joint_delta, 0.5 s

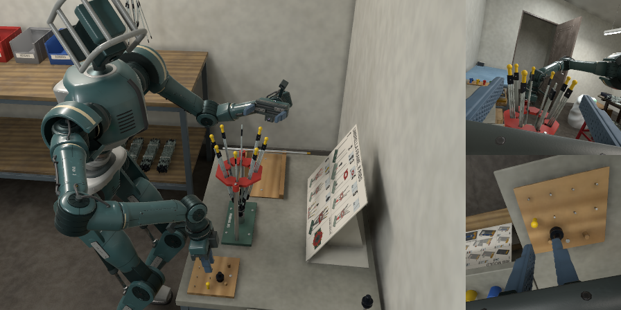R joints 85 59 -106 105 -105 65 -141, 465 -291 100, 16 1 -99, -19 98 -2, 24. L joints 38 21 -4 73 -53 95 -67, 501 161 344, -14 -96 23, -99 15 1, 100. Torso joints 370. Base. Camera 828 -1162 1149, -25 78 -58, 95 30 -2

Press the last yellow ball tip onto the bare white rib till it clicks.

R462501474463480433482500 L499500500499500501498500 T501 B500500500
